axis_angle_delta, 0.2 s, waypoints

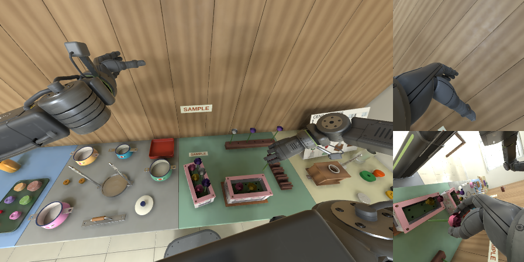R 311 -371 276, 33 6 -94, -19 98 -1, 30, tips 13 17 105, 20 59 105, 5 60 106, -8 34 54, -18 33 49. L 539 62 591, 67 -74 -4, -74 -67 1, 81, tips 13 10 103, 18 -89 104, 3 -90 105, -11 -90 102, -24 -88 86. Base. Camera 129 -21 724, 65 -16 -74, -25 -97 0

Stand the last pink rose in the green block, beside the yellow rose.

right position: -2.6 0.5 -1.2; rotation: 0.00 0.00 1.00 11.5; gripper: 2.7; thumb: 0.0 0.2 0.0; index: 0.0 -0.1 0.0; middle: 0.0 -0.1 0.0; ring: 0.0 0.0 0.0; little: 0.0 0.0 0.1
left rotation: -0.72 -0.66 0.19 0.1
base: 0.0 0.0 0.0
